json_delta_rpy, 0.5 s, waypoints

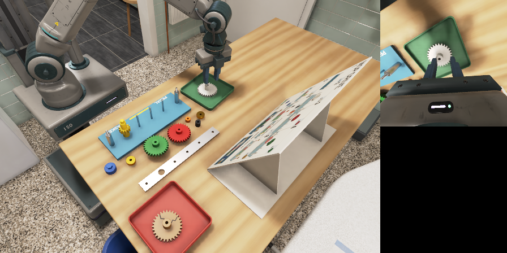R 494 373 60, -1 1 -100, 37 93 1, 32. Base. Camera 885 -177 617, -41 47 -78, 74 68 1

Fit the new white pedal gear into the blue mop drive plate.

{"arm": {"position": {"x": -3.4, "y": -10.8, "z": -26.2}, "rotation": {"roll": 0.1, "pitch": 0.0, "yaw": 0.0}}, "base": {"forward": -0.1, "left": 0.0, "turn_left": 0.0}}
